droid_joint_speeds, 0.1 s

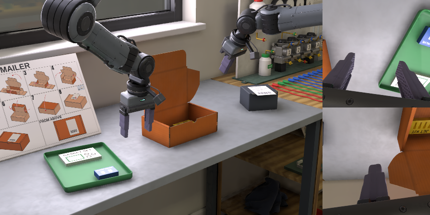R joints -24 33 -25 122 -4 -58 24, 335 -184 206, 48 12 -87, -35 94 -7, 0. L joints -24 47 -40 115 -14 -62 79, 174 233 105, 13 2 -99, -15 99 0, 75. Torso joints 764. Base. Camera -1128 787 659, 85 -42 -32, -44 -90 -1

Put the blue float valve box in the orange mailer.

[0.00, 0.00, 0.01, 0.00, -0.01, 0.00, 0.00, 1.00, -0.30, 0.39, 0.38, -0.12, -0.51, 0.52, 0.22, 0.20, 0.000, 0.000, 0.000, 0.00]
